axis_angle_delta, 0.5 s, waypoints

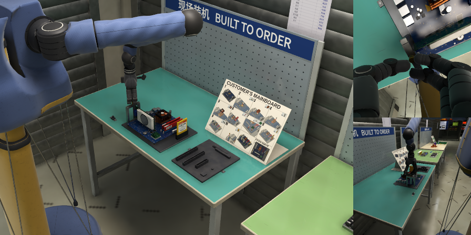R 530 -152 129, 0 1 -100, -60 -80 -1, 1, tips 0 -15 159, 15 12 161, -15 5 158. Base. Camera -778 -1670 1309, 62 56 -54, 67 -74 1

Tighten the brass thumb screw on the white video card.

position: 0.6 0.3 -0.1; rotation: -0.01 0.01 -1.00 55.1; gripper: 0.0; thumb: 0.0 0.7 -0.3; index: 0.0 -0.8 -0.4; middle: 0.0 0.0 0.0
base: 0.0 0.0 0.0
